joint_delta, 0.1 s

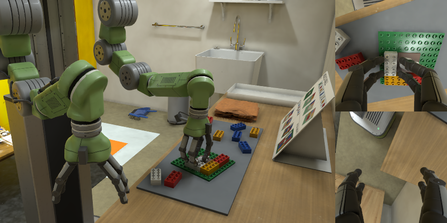R joints 14 -32 84 62 115 154 66, 432 -282 927, 0 0 -100, 82 57 0, 126, tips 18 -74 147, 18 74 147, -18 74 147, -18 -74 147. L joints -11 -21 75 49 134 128 47, 477 122 849, 0 0 -100, 14 99 0, 31, tips 19 24 145, 18 -23 146, -18 -23 146, -18 23 146. Torso joints 712. Base. Camera 880 -659 1333, -52 78 -35, 83 56 2

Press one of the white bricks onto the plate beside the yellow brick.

R500500499501500500501500 L546487546477486520363515t500506501i500492500m500492500r500508500 B500500500
